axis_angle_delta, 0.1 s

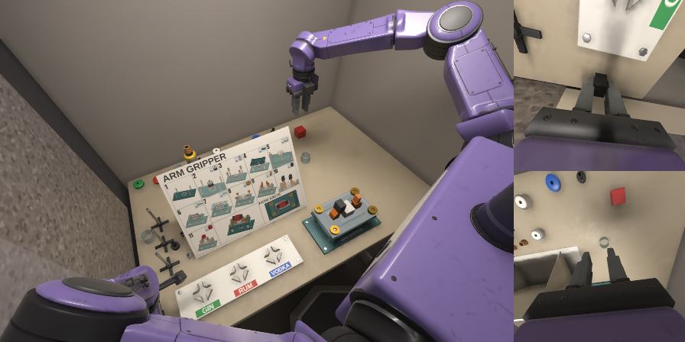R 589 -279 232, 0 -1 -100, -29 -96 0, 30. L 445 462 28, 5 18 -98, -97 26 0, 24. Base. Camera 147 298 747, 51 -40 -77, -68 -73 -7

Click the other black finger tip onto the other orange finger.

right position: 0.0 0.0 0.0
left position: 0.0 0.0 0.0; gripper: 0.0
base: 0.0 0.0 0.0
